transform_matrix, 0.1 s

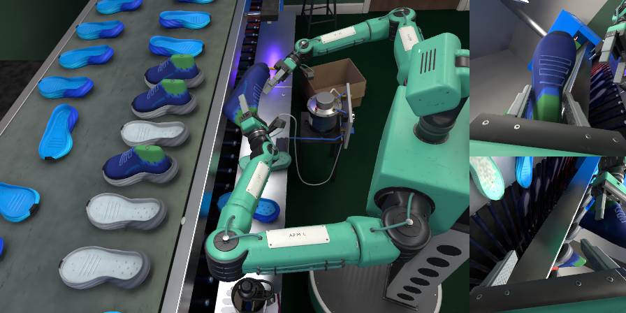R 586 -289 1009, 41 87 -28, -36 44 82, 110. L 589 -84 1115, 57 -79 22, -28 -45 -85, 54. Base. Camera 214 690 1920, 32 -53 -78, -92 -39 -11
right matrix: -0.836 -0.363 0.410 0.586 0.236 0.438 0.868 -0.289 -0.495 0.822 -0.280 1.009; gripper: 0.110
left matrix: -0.768 -0.282 0.575 0.589 -0.424 -0.448 -0.787 -0.084 0.479 -0.848 0.225 1.115; gripper: 0.054
base: 0.000 0.000 0.000

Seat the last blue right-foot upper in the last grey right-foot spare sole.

right matrix: -0.740 -0.482 0.469 0.599 0.258 0.441 0.860 -0.242 -0.621 0.758 -0.202 0.981
left matrix: -0.549 -0.406 0.731 0.611 -0.410 -0.631 -0.659 -0.060 0.728 -0.661 0.180 1.150; gripper: 0.044
